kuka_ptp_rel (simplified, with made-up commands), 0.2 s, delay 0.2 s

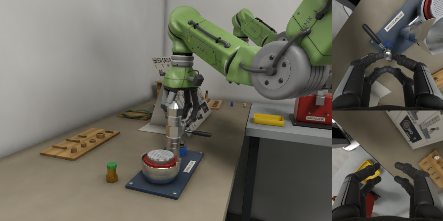R joints 35 -18 72 63 108 161 99, 404 -424 170, 0 0 -100, 90 -43 0, 31, tips 18 -23 146, 18 24 147, -18 24 147, -18 -24 147. L joints -19 -34 56 92 119 149 20, 363 99 99, 1 0 -100, 46 89 0, 13, tips 19 15 144, 18 -15 146, -18 -4 144, -18 4 144. Torso joints 807. Base. Camera -9 682 287, 57 -79 -22, -81 -59 3

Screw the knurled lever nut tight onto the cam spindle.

R: GRIP(31.3)
L: PTP_REL {A1 -0.23, A2 -0.77, A3 1.32, A4 -0.99, A5 0.55, A6 -0.57, A7 -5.20}
L: GRIP(0.2)
